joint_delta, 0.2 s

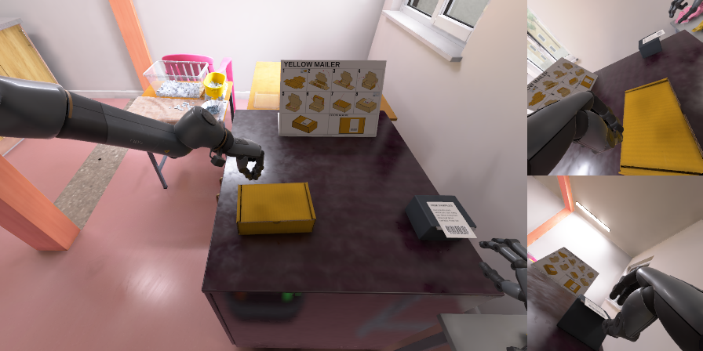R joints -37 12 31 102 -41 40 68, 367 -508 967, 83 -1 -56, 56 -1 83, 35, tips 17 21 124, 26 72 125, 6 72 125, -13 40 67. L joints 103 50 -129 89 -3 19 108, 600 32 992, -3 -7 -100, -50 87 -5, 0, tips 17 -42 123, 24 -53 125, 6 -50 124, -13 -41 61. Torso joints 720. Base. Head 0 46. Camera 131 0 1476, 70 0 -72, 0 -100 0

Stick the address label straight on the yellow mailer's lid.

R512495498489502504487499t500500500i500500500m500500500r500500500 L500502500503499499499500t501496499i500501499m500500499r500500500 T501 B500500500
